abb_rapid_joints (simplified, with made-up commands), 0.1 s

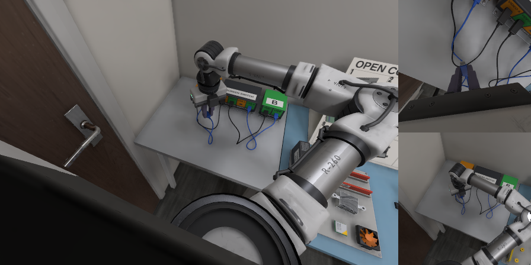R joints 37 101 -90 116 -81 86 -145, 651 159 92, 2 -1 -100, 70 -72 2, 14. Torso joints 554. Camera 237 27 572, 54 22 -81, 37 -93 0
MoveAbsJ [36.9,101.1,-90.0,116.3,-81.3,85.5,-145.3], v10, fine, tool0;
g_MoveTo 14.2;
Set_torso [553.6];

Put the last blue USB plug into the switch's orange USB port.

MoveAbsJ [38.7,101.4,-90.7,113.2,-81.3,85.5,-141.0], v200, fine, tool0;
g_MoveTo 0.3;
